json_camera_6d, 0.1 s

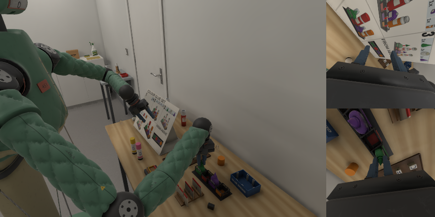R 191 270 987, 7 90 44, -98 15 -15, 15. L -91 60 1204, 56 73 39, 81 -37 -46, 60. Base. Camera 756, -7 -90 -44
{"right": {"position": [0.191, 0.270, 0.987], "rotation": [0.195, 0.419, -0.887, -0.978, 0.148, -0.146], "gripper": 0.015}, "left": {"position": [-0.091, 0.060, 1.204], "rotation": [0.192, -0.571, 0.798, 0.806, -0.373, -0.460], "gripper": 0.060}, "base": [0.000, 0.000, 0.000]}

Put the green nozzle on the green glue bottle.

{"right": {"position": [0.191, 0.272, 0.988], "rotation": [0.168, 0.425, -0.889, -0.983, 0.134, -0.122], "gripper": 0.008}, "left": {"position": [-0.091, 0.061, 1.204], "rotation": [0.192, -0.571, 0.799, 0.805, -0.373, -0.460], "gripper": 0.060}, "base": [0.000, 0.000, 0.000]}
